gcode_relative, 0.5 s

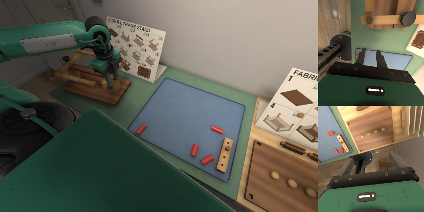R 462 -319 388, 0 0 -100, 0 -100 0, 110. L 369 485 216, -2 1 -100, 99 11 -2, 32. Base. Head 37 53. Camera 113 45 650, 48 36 -80, 60 -80 0

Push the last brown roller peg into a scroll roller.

T2 G91 G1 X28.7 Y-117.7 Z-15.9 A-0.1 B-0.2 C4.4 S32.3
